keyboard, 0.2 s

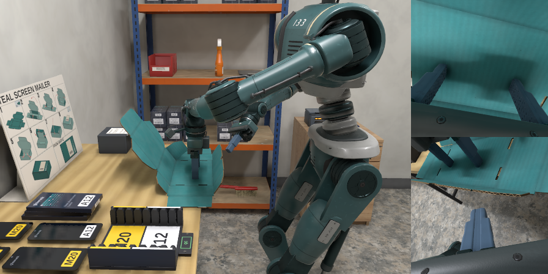R 89 431 1215, -54 56 -62, -53 35 77, 0. L -32 457 1084, 1 100 0, 2 0 100, 91. Base. Camera 1252, 0 30 95, 100 0 0

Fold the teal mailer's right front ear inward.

R> d4 f2 w10 k1 e1 l2
